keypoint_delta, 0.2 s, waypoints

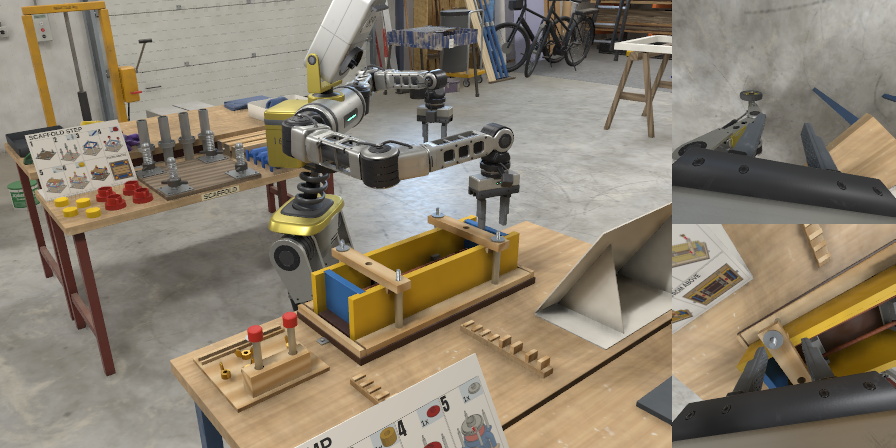R 351 596 1388, 0 100 -1, -95 0 -31, 48. L 306 573 2038, 0 100 0, 88 0 -47, 50. Base. Camera 1604, -2 39 92, 100 5 0

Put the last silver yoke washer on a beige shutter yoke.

R454488483504501498492499504 L500500500
